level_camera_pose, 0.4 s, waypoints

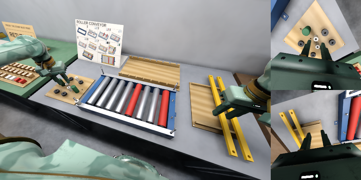R 321 315 136, 0 100 0, -95 0 30, 33. L -424 391 369, 0 100 0, -96 0 -29, 33. Base. Head 17 52. Camera 470, 0 78 62, 100 0 0
R580579284500600500405500530033 L394598342500600500404500471033 B500500500 E500500

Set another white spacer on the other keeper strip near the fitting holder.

L394611342 E499500
